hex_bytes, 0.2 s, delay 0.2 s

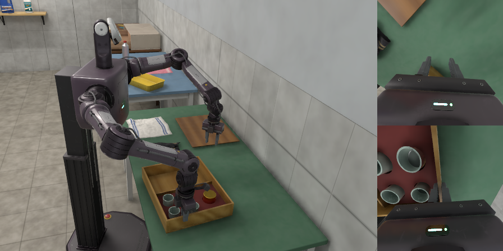R 27 963 967, 0 100 0, 38 0 -93, 8. L 168 901 1479, 0 100 0, 91 0 -41, 45. Base. Camera 1027, 2 48 88, 100 -5 0

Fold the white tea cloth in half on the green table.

7FD804802800800800BBB7FB8017FE800800800975800800800
